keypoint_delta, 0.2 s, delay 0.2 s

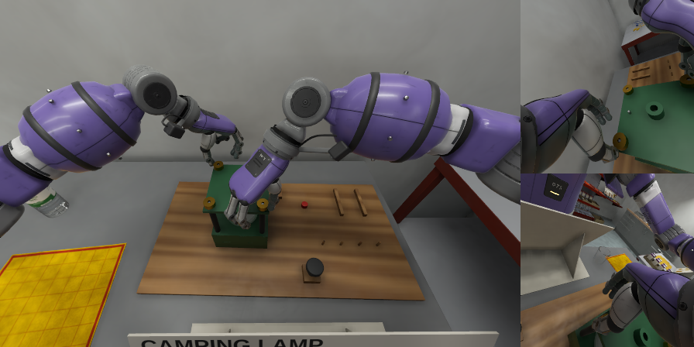R -7 350 219, -1 100 0, -82 0 -57, 47, tips 18 13 125, 24 75 126, 6 75 125, -10 40 66. L -91 350 384, 0 100 0, -82 0 -57, 47, tips 12 -14 124, 24 -75 125, 7 -76 126, -10 -40 66. Base. Head 0 47. Camera 1288, 0 73 68, 100 0 0

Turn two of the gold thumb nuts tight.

R478500497495500496506500504t498507499i500500500m500500500r500500499 L521500502504501504496501498t502494500r500500500 B500500500
